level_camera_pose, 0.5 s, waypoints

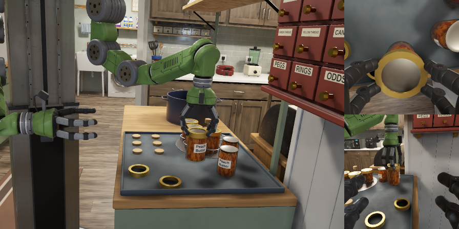R -211 254 783, 96 0 27, 27 0 -96, 98, tips 18 -57 147, 18 57 146, -18 57 146, -18 -58 147. L 107 303 916, 1 100 0, 100 -1 -7, 56, tips 19 35 146, 18 -37 146, -18 -35 146, -18 34 146. Base. Camera 485, 2 27 96, 100 -7 0
R447564446596500527527500404098t500500500i500500500m500500500r500500500 L527576479501600500600499493056t500500500i500500500m500500500r500500500 B500500500

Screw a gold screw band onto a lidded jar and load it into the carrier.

R456566451596500527527500404099 L524568478500600500561500579041t500474492i503539487m503538486r503463486
